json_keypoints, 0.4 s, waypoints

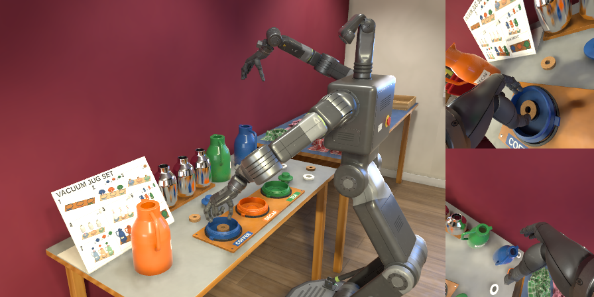R 575 -188 522, 0 0 -100, 100 0 0, 96, tips 15 -12 123, 21 106 124, 4 106 125, -13 107 122, -28 104 102. L 377 372 69, 0 0 -100, -74 -67 0, 56, tips 15 -11 124, 24 -81 125, 6 -84 125, -10 -41 66, -21 -39 60. Base. Camera -417 1425 811, 56 -76 -33, -81 -59 -2
{"right": {"points": [574.4, -187.6, 642.2, 516.6, -188.0, 522.1, 632.6, -188.0, 522.3], "thumb": [15.0, -12.0, 123.1], "index": [21.1, 105.6, 124.2], "middle": [3.9, 106.3, 125.3], "ring": [-12.5, 106.7, 121.6], "little": [-28.2, 104.4, 102.2]}, "left": {"points": [377.2, 372.2, 189.4, 349.1, 346.8, 69.3, 405.7, 398.0, 69.5], "thumb": [15.2, -11.5, 124.2], "index": [23.8, -81.4, 125.3], "middle": [6.4, -84.1, 125.4], "ring": [-10.2, -40.6, 66.1], "little": [-21.0, -39.0, 59.8]}, "base": [0.0, 0.0, 0.000]}

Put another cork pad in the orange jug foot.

{"right": {"points": [574.9, -188.3, 642.1, 516.7, -188.4, 522.2, 632.7, -188.4, 522.0]}, "left": {"points": [476.5, 357.1, 201.9, 439.5, 349.1, 82.0, 513.0, 365.7, 81.9], "thumb": [15.4, -11.6, 124.2], "index": [23.8, -81.6, 125.3], "middle": [6.3, -83.6, 124.6], "ring": [-10.3, -40.6, 65.5], "little": [-20.6, -39.1, 59.9]}, "base": [-0.2, 0.3, 0.000]}
